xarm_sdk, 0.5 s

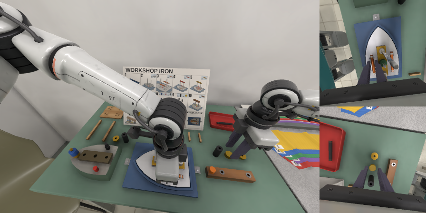R 406 -247 44, 0 0 -100, -100 -1 0, 38. L 295 -1 44, 0 -5 -100, 100 1 0, 17. Base. Camera 155 10 444, 77 9 -63, 12 -99 0
right.set_servo_cartesian([406.3, -247.4, 44.5, 180.0, 0.1, -89.4])
right.set_gripper_position(250)
left.set_servo_cartesian([295.4, -1.4, 44.2, -179.8, 2.9, 90.5])
left.set_gripper_position(110)
base.move(0.0, 0.0, 0.0)

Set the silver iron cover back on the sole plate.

left.set_servo_cartesian([294.7, 47.2, 110.1, -179.9, 2.2, 90.6])
